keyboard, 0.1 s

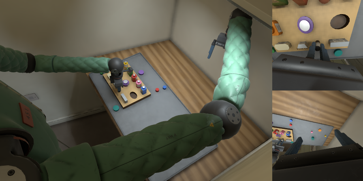R 411 718 678, -11 96 -25, 85 -3 -52, 110. L -117 1017 729, 0 100 0, 21 0 -98, 16. Camera 1085, -1 82 57, 100 1 0

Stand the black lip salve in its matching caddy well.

L> f2 x16
